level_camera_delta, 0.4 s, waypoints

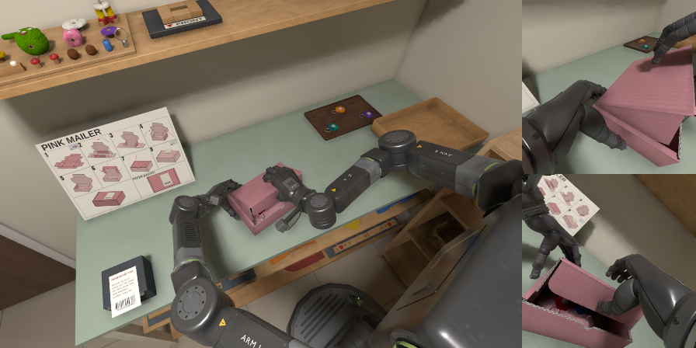R 8 683 449, -28 86 42, -49 -51 71, 54, tips 13 11 124, 21 79 126, 5 79 125, -13 80 122, -27 81 109. L -114 761 449, 59 80 5, -4 9 -100, 96, tips 15 12 123, 20 -107 124, 4 -107 125, -13 -107 121, -28 -104 102. Base. Camera 1640, -4 80 60, 100 4 0

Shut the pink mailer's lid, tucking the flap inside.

R497500504499500501483t505508500i500500500r500500500l500500500 L502501499500501500499t500500500i502501500m500500500r500500500l500500500 B500500500
